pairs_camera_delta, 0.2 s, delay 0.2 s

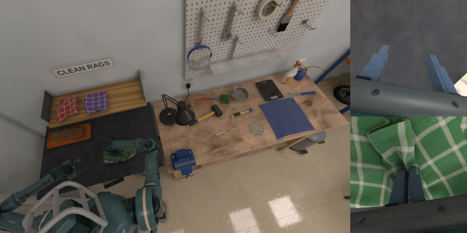R -422 281 1232, 3 47 88, 96 -25 9, 4. L -655 339 1110, -6 12 99, 48 87 -8, 60. Base. Camera 1218, -4 -47 -88

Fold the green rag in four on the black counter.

R: position x=+0 y=+0 z=-1 rotation rx=+0.0 ry=-0.1 rz=+0.0 grip=+14
